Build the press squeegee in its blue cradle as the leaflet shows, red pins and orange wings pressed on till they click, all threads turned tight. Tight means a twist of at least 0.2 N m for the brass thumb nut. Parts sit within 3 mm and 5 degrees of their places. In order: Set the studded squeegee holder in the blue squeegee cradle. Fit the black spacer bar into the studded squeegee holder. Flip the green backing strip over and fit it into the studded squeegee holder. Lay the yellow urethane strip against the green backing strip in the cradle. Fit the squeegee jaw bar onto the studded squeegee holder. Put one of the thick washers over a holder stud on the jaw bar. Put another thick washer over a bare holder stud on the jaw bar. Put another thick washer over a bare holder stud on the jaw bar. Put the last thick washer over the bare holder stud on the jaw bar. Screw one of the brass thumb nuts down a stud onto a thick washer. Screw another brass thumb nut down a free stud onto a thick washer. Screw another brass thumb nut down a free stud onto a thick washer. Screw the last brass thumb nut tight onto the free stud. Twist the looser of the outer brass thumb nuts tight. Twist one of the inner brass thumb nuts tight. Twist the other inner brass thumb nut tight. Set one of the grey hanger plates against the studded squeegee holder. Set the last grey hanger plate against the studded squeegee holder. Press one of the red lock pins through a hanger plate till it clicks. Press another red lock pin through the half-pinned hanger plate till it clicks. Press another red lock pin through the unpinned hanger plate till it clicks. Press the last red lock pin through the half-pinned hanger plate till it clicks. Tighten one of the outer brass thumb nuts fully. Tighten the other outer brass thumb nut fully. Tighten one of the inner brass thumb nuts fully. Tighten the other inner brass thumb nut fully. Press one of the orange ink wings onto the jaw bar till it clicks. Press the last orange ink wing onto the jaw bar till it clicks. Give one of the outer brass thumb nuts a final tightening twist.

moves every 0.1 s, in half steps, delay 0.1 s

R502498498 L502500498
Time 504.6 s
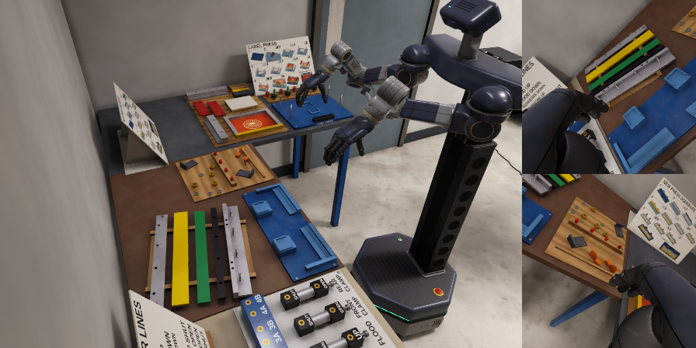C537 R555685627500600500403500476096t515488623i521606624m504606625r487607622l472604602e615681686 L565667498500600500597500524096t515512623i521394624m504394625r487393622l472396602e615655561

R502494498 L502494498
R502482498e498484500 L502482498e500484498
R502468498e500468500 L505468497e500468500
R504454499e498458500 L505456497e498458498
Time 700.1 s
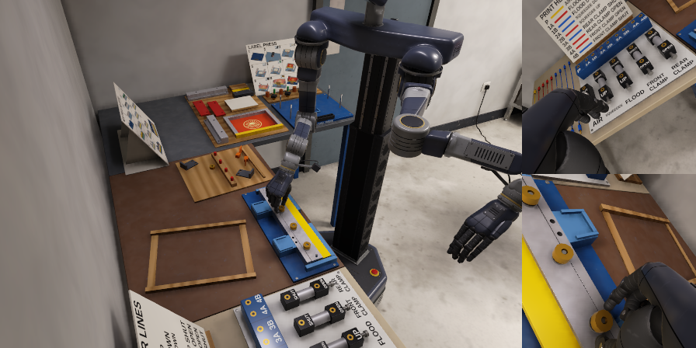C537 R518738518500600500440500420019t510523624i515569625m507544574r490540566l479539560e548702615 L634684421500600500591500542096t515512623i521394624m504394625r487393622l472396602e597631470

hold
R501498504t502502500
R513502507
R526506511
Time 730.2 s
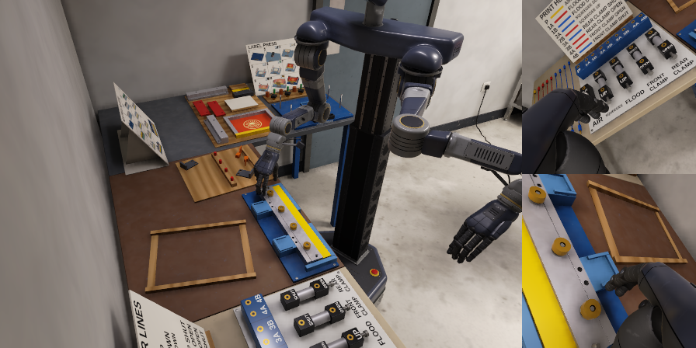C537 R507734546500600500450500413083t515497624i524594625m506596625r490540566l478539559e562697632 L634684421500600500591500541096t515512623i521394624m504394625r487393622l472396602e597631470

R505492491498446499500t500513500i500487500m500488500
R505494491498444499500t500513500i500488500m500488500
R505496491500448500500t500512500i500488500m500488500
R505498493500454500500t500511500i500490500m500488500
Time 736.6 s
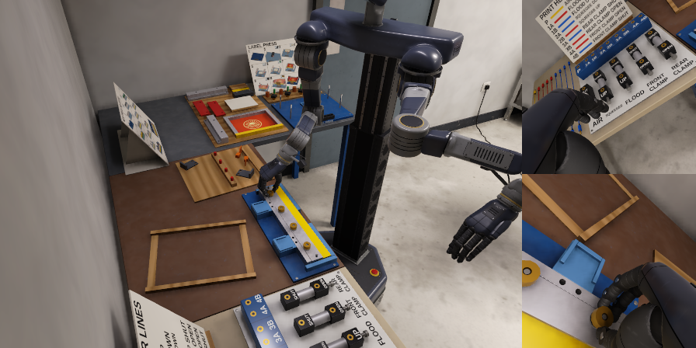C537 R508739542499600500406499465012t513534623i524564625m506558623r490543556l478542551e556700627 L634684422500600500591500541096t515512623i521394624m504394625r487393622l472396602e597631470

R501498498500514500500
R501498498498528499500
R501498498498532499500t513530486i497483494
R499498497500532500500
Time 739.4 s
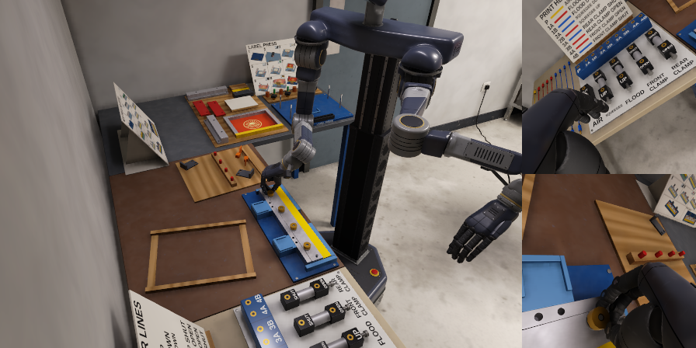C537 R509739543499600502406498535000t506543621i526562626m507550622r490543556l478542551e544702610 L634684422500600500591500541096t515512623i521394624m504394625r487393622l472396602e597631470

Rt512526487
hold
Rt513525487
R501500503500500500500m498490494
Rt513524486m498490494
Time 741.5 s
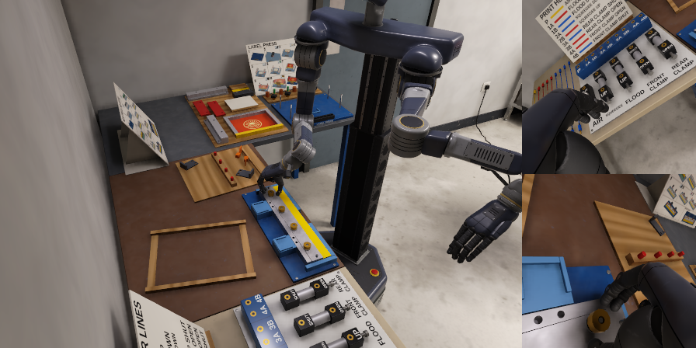C537 R508739543498600502406498535039t516518624i524572625m506573626r490541566l479539559e544702610 L634684422500600500591500542096t515512623i521394624m504394625r487393622l472396602e597631470

R501486496499498497500t500502500
R501468492497496497500t500500501i500499500m500498500
R498470495498484499500t500502500i500498500m500497499
R498484499500470500500t501515497i499491498m500491497r500500498l501501498
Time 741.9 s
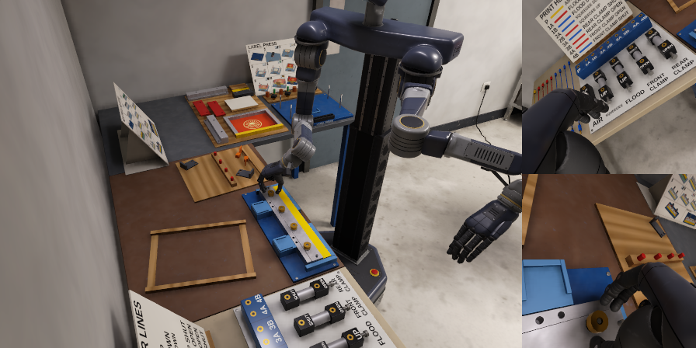C537 R509735542499600501406499534037t515521624i524572625m506573626r490541566l478539560e543702609 L634684421500600501591500541096t515512623i521394624m504394625r487393622l472396602e597631470

R501494503500456500500t500503500i500499500m500498500r500499500l501500500
R501498504498446499500t500499501m500502501
R501498504498442499500i501505501r500500501l500500501
R501498503500440500500
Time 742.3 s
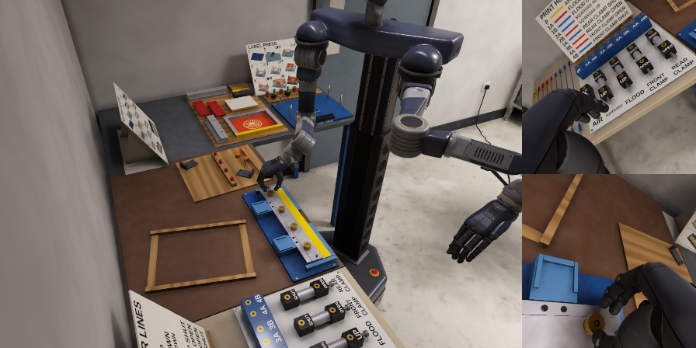C537 R508733542500600500400500503028t515526624i523569625m506569625r490540565l479539559e548702617 L634684421500600500591500541096t515512623i521394624m504394625r487393622l472396602e597631470

R499498504500440500500i500501500
R499498504498440499500
R499498502497440501500
R501498503499440502500
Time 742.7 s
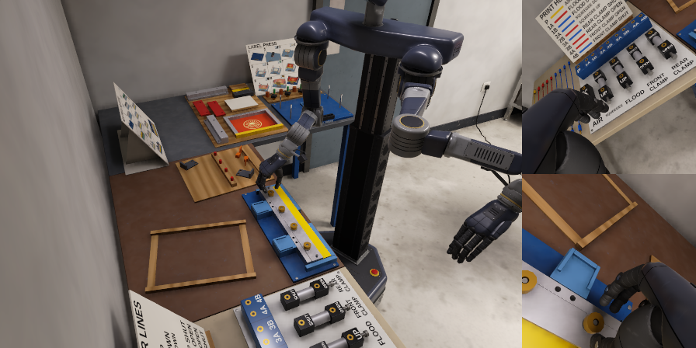C537 R509733542500600501407500464033t515523625i524571625m506571625r490540566l479539560e557700626 L634684421500600500591500541096t515512623i521394624m504394625r487393622l472396602e597631470

R501500504500438500500
R499500504500438500500
R499498504500440500500
R501498503500440500500
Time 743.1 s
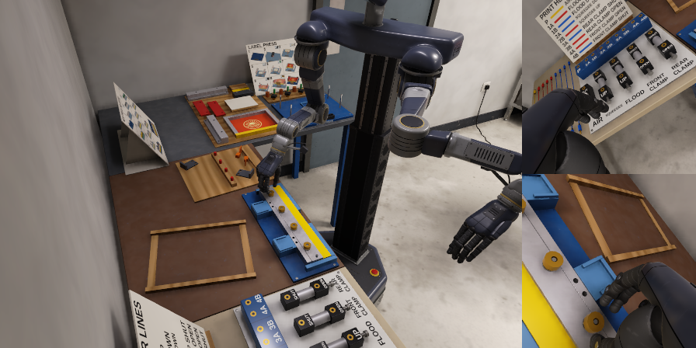C537 R508733542500600500437500422033t515523625i524571625m506571625r490540566l479539560e561698630 L634684421500600500591500541096t515512623i521394624m504394625r487393622l472396602e597631470

R501500503498438499500
R501500503498438499500
R501500503500444500500
R499500502500450500500
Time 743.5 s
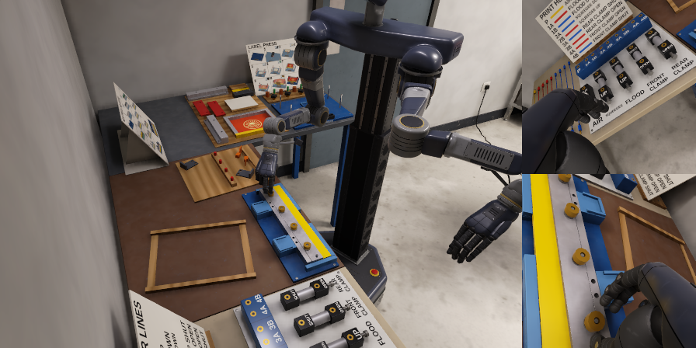C537 R508733542500600500478500402033t515523625i524571625m506571625r490540566l479539560e559699626 L634684421500600500591500541096t515512623i521394624m504394625r487393622l472396602e597631470

R499502502500462500500
R501504503500474500500
R501502504500484500500
hold
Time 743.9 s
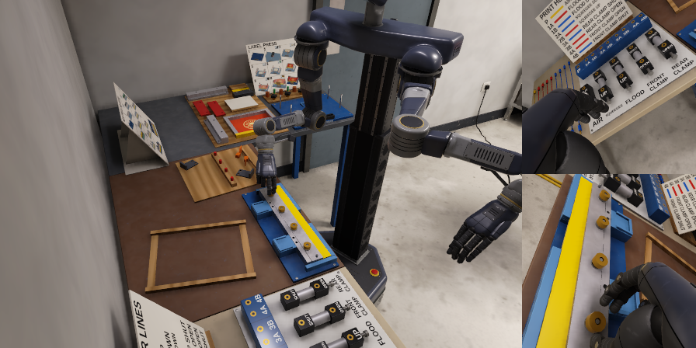C537 R509733542500600500508500400033t515523625i524571625m506571625r490540566l479539560e556701620 L634684421500600500591500541096t515512623i521394624m504394625r487393622l472396602e597631470

hold
hold
R499510502
R500520500
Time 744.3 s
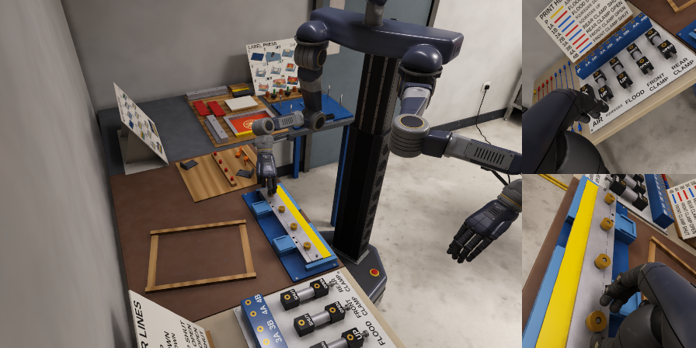C537 R508734542500600500511500401033t515523625i524571625m506571625r490540566l479539560e555701620 L634684421500600500591500542096t515512623i521394624m504394625r487393622l472396602e597631470

R502524501
R501520503
R501512503500502500500
hold
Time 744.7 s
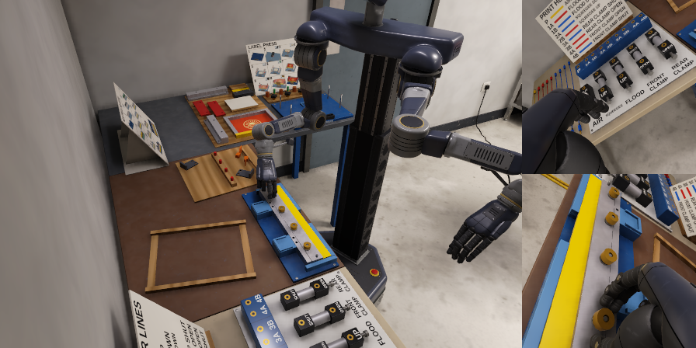C537 R509738542500600500511500401033t515523625i524571625m506571625r490540566l479539560e556701621 L634684421500600500591500541096t515512623i521394624m504394625r487393622l472396602e597631470

hold
Rt500505500i500496500m500496500
Rt500506500i500495500m500495500
Rt500506500i500495500m500495500
Rt500505500i500495500m500495500
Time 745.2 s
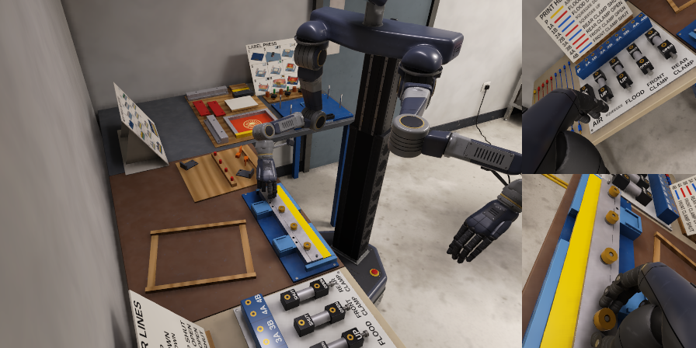C537 R509739542500600500510500401026t515526625i524568625m506568625r490540566l479539560e556701621 L634684421500600500591500541096t515512623i521394624m504394625r487393622l472396602e597631470

Rt500505500i500495500m500495500
Rt500504500i500495500m500499500
Rt500507498i499497499m500496498
R499500504t502521492i498491496m500489495r500500498l500500498
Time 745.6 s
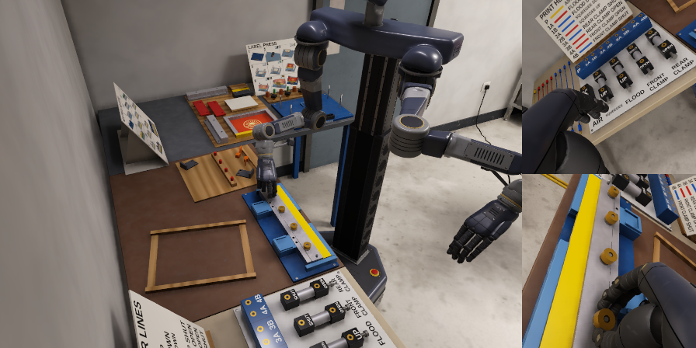C537 R509738542500600500510500401019t515531625i524564626m506565626r490540566l479539560e556701621 L634684421500600500591500541096t515512623i521394624m504394625r487393622l472396602e597631470

Rt503527489i498488495m500486494r500500497
Rt502525490i498487496l501500497
R499498502500502500500t502525490m499486494r500500497
R499498502500514500500i498487496r500500497l501501497
R499498502499530502500
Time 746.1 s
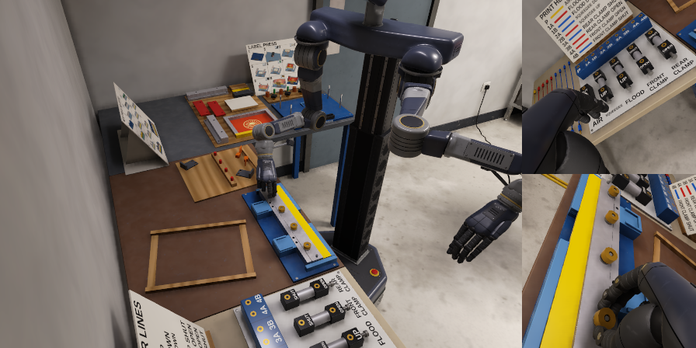C537 R509739542500600500510500400016t516533624i524564625m507564625r490540563l479539557e556701621 L634684421500600500591500541096t515512623i521394624m504394625r487393622l472396602e597631470

R499498502499536502500r500500497l500500498
R499498502500536500500t504529488i497485495m500485494l500500498
R499498504500538500500t506532486i497484494m499484493r500501497l500500498
R497498503500538500500t508535483i497483493m499482491l500501498
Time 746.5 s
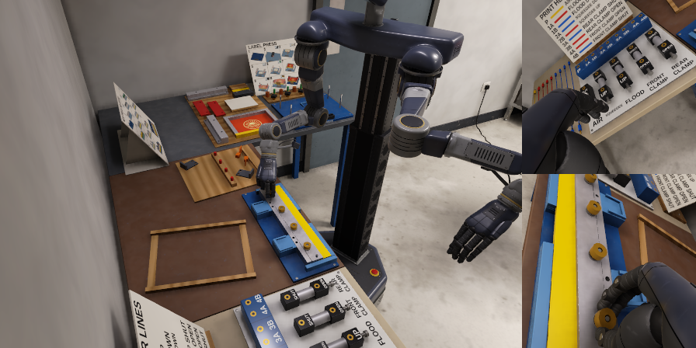C537 R509739542500600500485501401015t512533624i524562625m506564625r490540559l479540554e559700626 L634684421500600500591500541096t515512623i521394624m504394625r487393622l472396602e597631470

R497498503500536500500t510535483m499481491l500501498
R499498504499534502500t512534483r499501499
R497498503499522502500r499501499l500501499
Rt515534483
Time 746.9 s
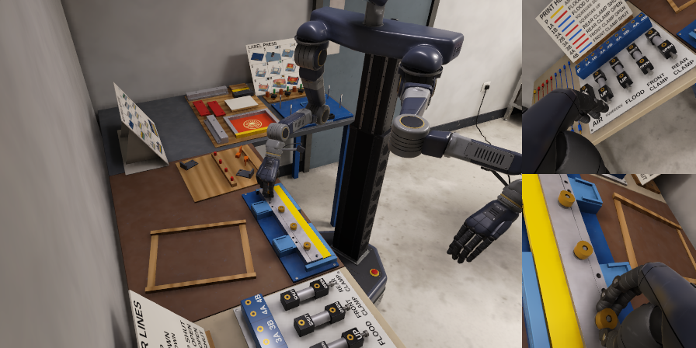C537 R509739541500600500460500408013t508534623i525561624m506564625r490541557l479541552e561698629 L634684421500600500591500542096t515512623i521394624m504394625r487393622l472396602e597631470

hold
R496498505500502500500t517534483i495484494m499480490r500501499
R496498505500504500500
R497498503500516500500
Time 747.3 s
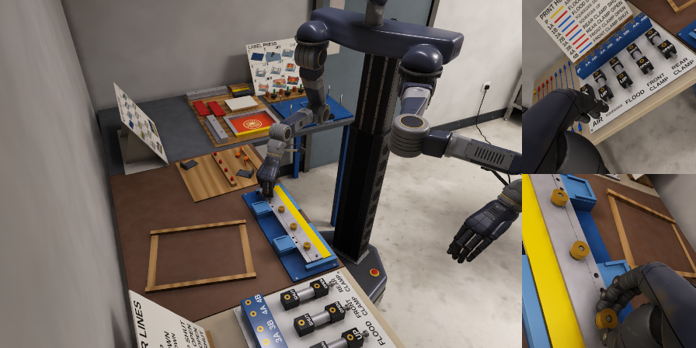C537 R509739541500600500457500410013t508535623i525561624m505564625r490542556l478542551e561698630 L634684421500600500591500542096t515512623i521394624m504394625r487393622l472396602e597631470

R497498503500528500500
R496498505500532500500t517534482m502482491
R496498505502534501500
R496498505502534501500t518534482i496482492m502481491
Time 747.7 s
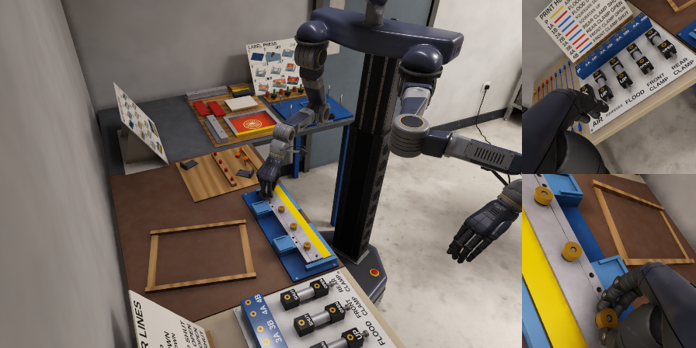C537 R509739541501600499443500418013t509534623i524562625m503564625r490543556l478542551e562698631 L634684421500600500591500541096t515512623i521394624m504394625r487393622l472396602e597631470

R496498505502530501500
R499498504500518500500
hold
Rt518535482i496480492
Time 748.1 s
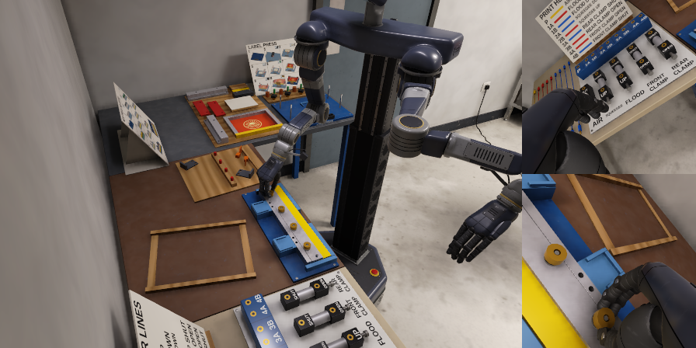C537 R508739542500600500429500429014t511534623i524563625m508563625r490543556l478542551e562698630 L633684421500600500591500541096t515512623i521394624m504394625r487393622l472396602e597631470

hold
R501498503500504500500
R501498503500516500500t519536481
R503498503500528500500
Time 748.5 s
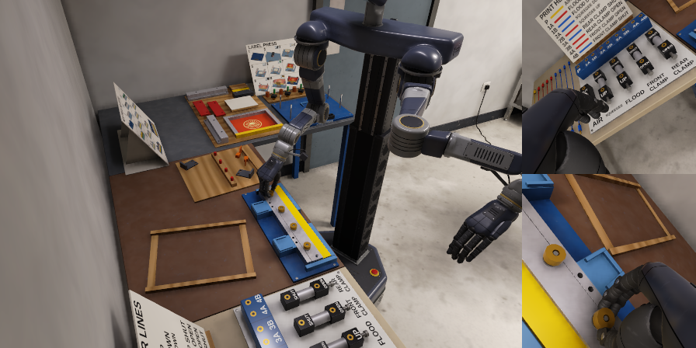C537 R508739542500600500427500432015t511534623i523563625m508563625r490543556l478542551e562698630 L634684421500600500591500541096t515512623i521394624m504394625r487393622l472396602e597631470

R503498503500532500500
R501498503500534500500
R503498499500532500500i497478491m498486493
R507496492498528499500i498477491m499493497
